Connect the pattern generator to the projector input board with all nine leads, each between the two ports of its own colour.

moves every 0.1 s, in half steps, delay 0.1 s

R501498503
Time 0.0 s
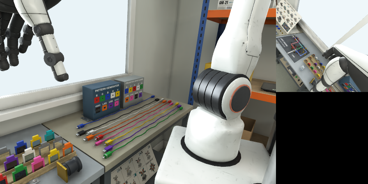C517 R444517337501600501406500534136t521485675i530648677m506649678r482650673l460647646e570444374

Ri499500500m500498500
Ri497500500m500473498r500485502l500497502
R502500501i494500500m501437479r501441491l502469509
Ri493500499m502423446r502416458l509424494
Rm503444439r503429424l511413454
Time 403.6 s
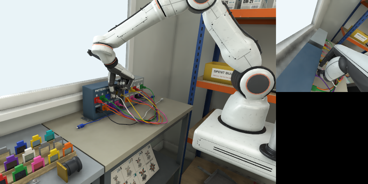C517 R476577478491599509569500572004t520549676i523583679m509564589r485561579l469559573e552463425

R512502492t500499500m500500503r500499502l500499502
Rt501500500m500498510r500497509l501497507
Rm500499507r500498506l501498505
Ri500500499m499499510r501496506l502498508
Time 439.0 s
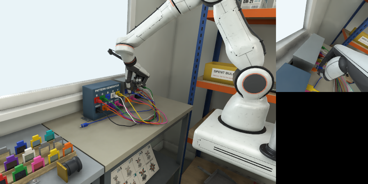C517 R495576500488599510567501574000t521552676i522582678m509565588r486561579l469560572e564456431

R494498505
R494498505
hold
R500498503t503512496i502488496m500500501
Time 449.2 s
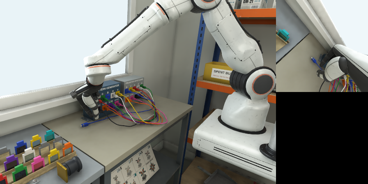C517 R453590440525594524427502568005t522548677i522585678m509562606r486557594l469555584e548465410

R461518514500502500500
R454522515
R466530510
R486532505500500503500
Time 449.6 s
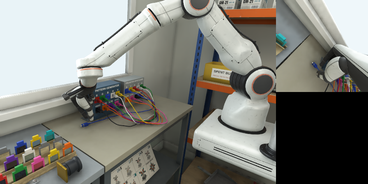C517 R445594443526594524427503569009t521545677i522587678m509562606r486557594l469555584e541471411

R497528503
R500518500
R503512500
R503510500
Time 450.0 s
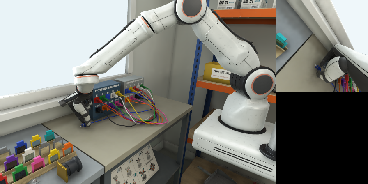C517 R443600444525594523427502569009t521545677i522587678m509562606r486557594l469555584e538475411

hold
hold
Ri499502501
Ri499503501
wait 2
Rt500505500i500496500
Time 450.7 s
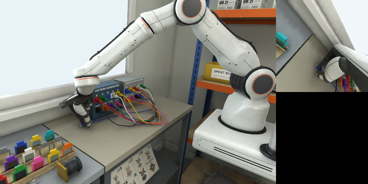C517 R443601444524594524427501569008t521545677i522587678m509562606r486557594l469555584e537476411

hold
Rt500505500i501496500
Rt500504500i501494500
Rt500504500
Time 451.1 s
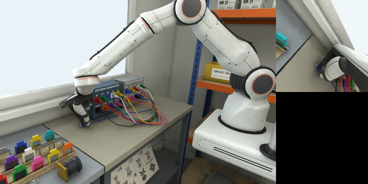C517 R442601444524594524427501569002t522550677i522585678m509562606r486557594l469555584e537476411

Rt500501500i501493500
Rt500504499i501494498m500500499r500500499l501500500
Rt501510496i502488495m500500496r500500496l501501497
Rt501517494i503482493m500499495l501501496
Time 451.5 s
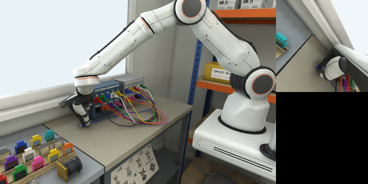C517 R442601444524594524427501569000t521551677i522583679m509562605r486557594l470555584e537476411

Rt501517494i503482493m500500495r500500496
Rt502516495m500500495r500500496l501501496
Rm500500496r500500496
Rm500500496r500500496l501501497
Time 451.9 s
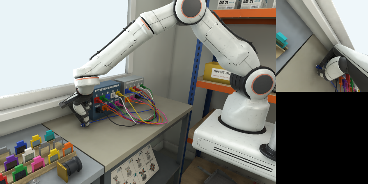C517 R442601444524594524427501569000t521552676i522582678m509562599r486557588l470557579e537476411

Rm500500496r500501496l500501497
hold
R504496499i503483494m500500496r499501496l500501497
R504484499
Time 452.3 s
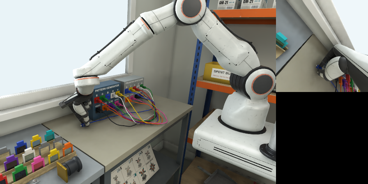C517 R442601444524594524427501569000t521552676i523581678m509563595r486558584l470558575e537476411

R506472497t502514496i502486495m500500496r499501497l500501497
R510466493499500501500t502508497i501491497m500501496r500502498
R525474482494502505500t502507498i501493498r500502498
R544486468490502510500m500501498
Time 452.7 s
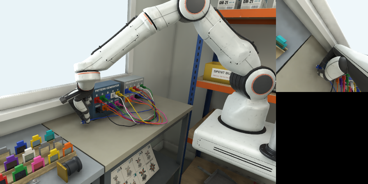C517 R445596442523595522428501569000t521551676i523582678m509564589r486560580l469559572e542471410

R554492458485502514500r499502499
R557494458480504519500
R548496469475504523500t501509497i501491497
R535496481472504526500t502511497i502489496
